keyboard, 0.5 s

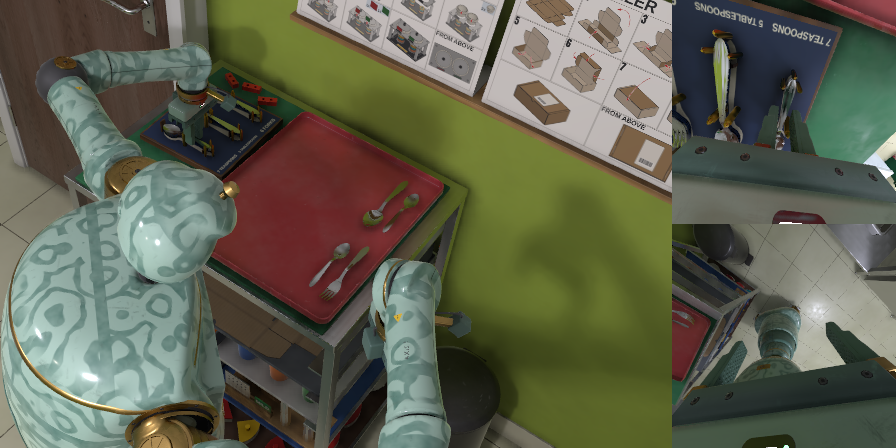R 151 1074 646, 0 100 0, 26 0 -97, 110. L -230 1306 1381, -4 100 2, -54 -1 -84, 17. Base. Camera 2225, 5 75 66, 100 -7 0

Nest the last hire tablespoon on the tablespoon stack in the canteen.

L> d17 r32 s5 q3
